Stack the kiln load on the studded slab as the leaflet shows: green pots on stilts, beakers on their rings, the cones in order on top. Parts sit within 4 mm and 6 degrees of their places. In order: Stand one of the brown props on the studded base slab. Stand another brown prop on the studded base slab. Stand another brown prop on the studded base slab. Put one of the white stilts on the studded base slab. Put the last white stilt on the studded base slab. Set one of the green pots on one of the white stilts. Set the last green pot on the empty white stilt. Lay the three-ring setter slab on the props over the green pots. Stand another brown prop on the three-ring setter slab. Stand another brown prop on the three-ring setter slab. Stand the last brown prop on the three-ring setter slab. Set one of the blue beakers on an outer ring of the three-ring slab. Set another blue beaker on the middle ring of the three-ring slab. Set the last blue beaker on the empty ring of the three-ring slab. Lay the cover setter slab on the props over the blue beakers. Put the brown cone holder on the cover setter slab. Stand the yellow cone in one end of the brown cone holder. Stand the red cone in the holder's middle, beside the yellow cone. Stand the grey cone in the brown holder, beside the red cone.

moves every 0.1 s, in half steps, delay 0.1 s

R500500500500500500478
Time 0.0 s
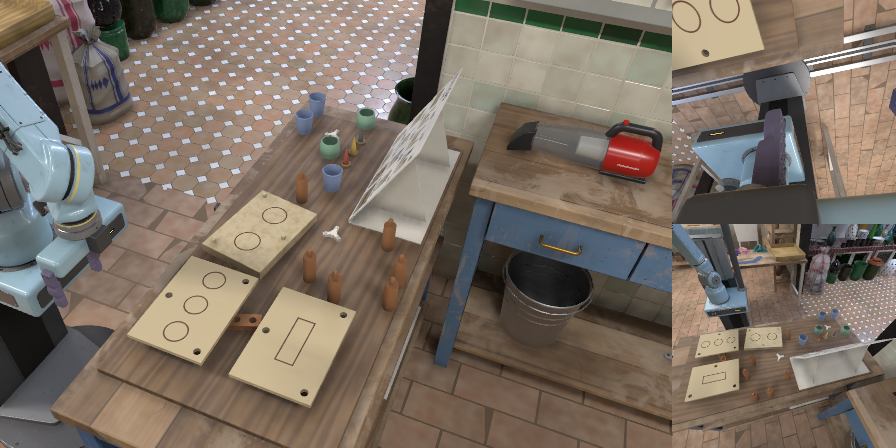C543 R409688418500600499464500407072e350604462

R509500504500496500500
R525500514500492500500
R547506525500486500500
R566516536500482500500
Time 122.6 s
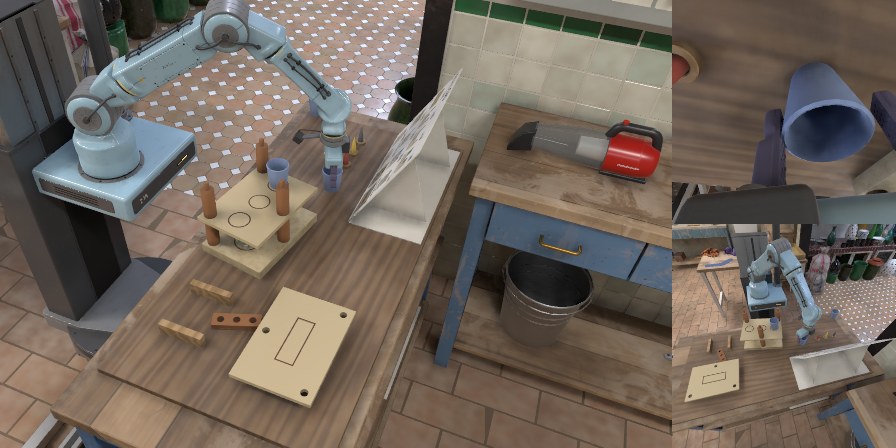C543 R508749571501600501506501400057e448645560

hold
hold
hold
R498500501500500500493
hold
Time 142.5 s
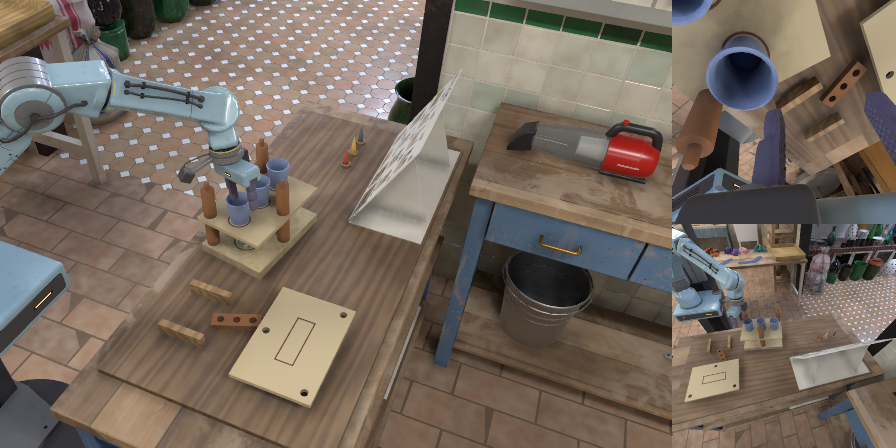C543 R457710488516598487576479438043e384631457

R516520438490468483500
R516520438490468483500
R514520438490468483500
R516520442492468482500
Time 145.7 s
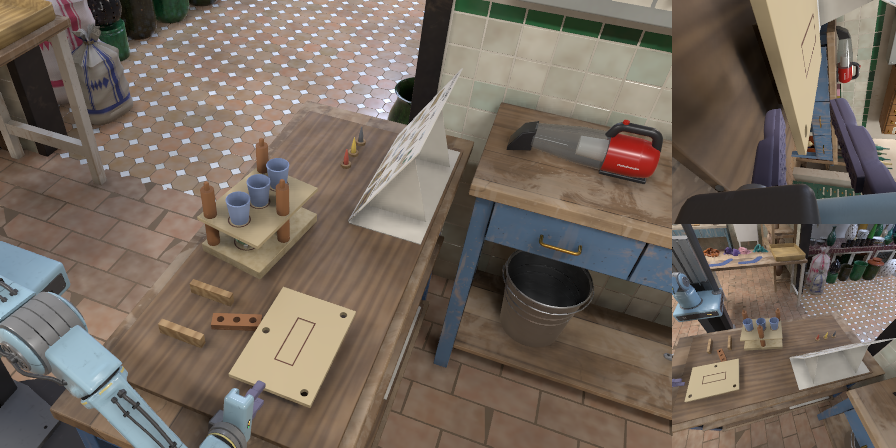C543 R478750397538522590507403521032e401691383

R500510500
hold
hold
hold
R510504517
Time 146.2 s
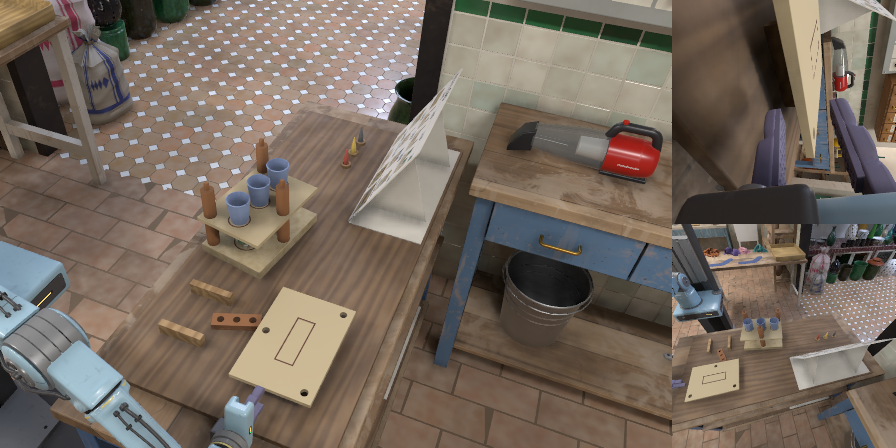C543 R478751396536521591506402520032e401695382

R521508534501500502500
R525508545
R524504547
R520502546
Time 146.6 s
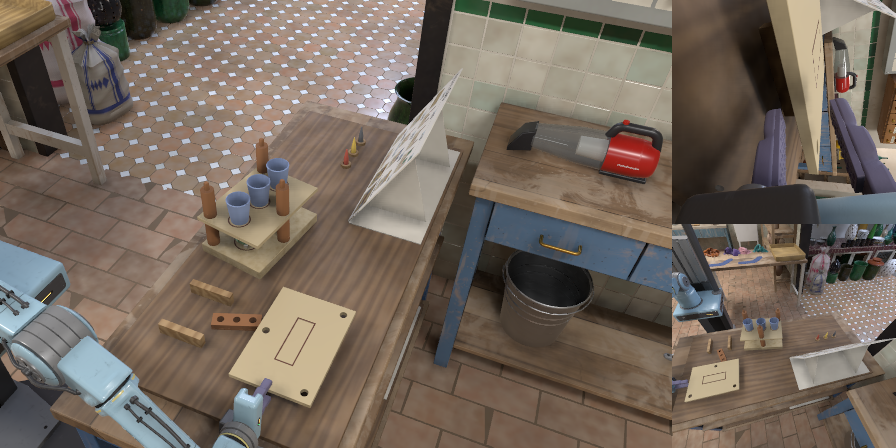C543 R482752404535521591507402519032e404696388

R516502539500500498492
R508494520505500497500
R503488507509502498486
R500484500511502496500
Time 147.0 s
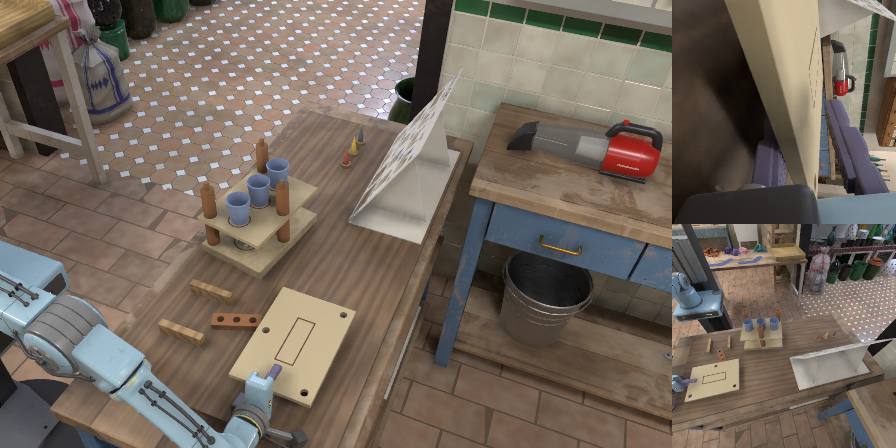C543 R485752410536518592506402517021e405696390

R500480500512500494496
R500482500512500494500
R500484500509500496500
R500490500507500497500
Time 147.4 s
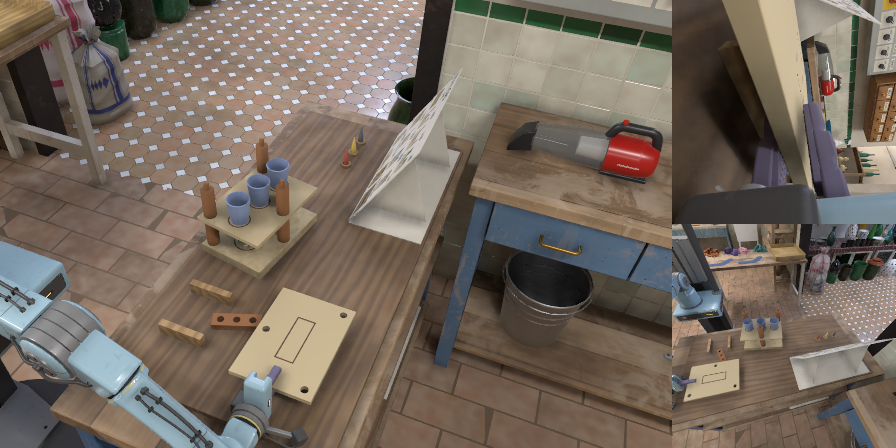C543 R485748411537509593503400509014e404697388

hold
hold
R500498500500500500486
hold
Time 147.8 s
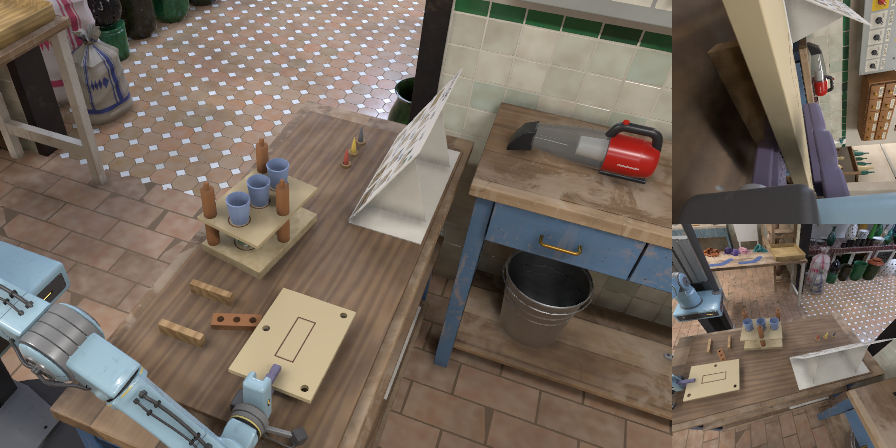C543 R485747411537507593502400507014e404698388

hold
hold
hold
hold
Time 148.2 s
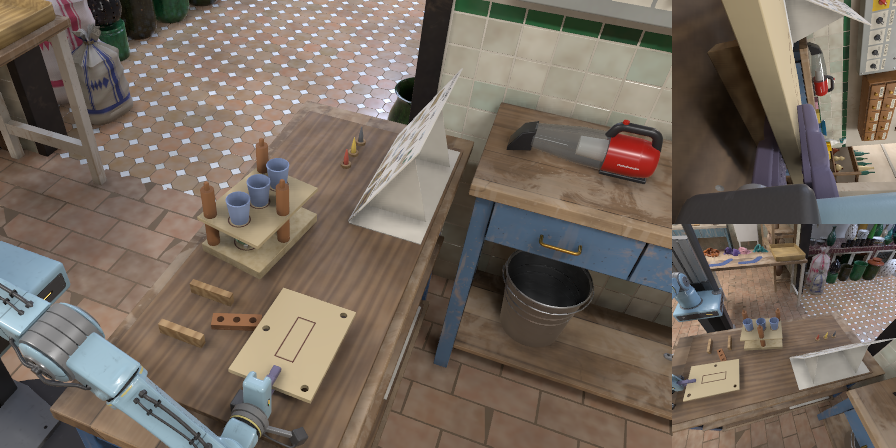C543 R485747411537507593502400507010e404698388

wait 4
R500480500507500497500
R500460500511500496500
R502446500512506494500
R501448496512516494500
R496450491512524494500
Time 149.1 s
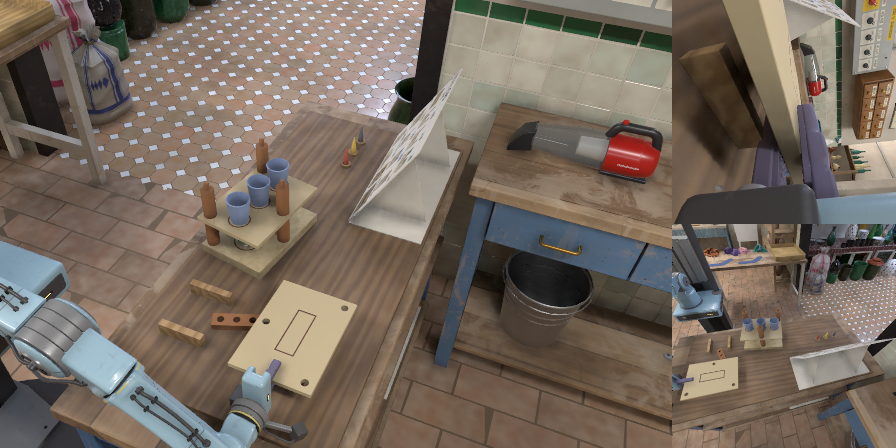C543 R485740411540503591501400503010e403689387

R487450487507530496500
R481452485505534497500e476408505
R479452483505534497500e476416507
R479454483505532497500e470424503
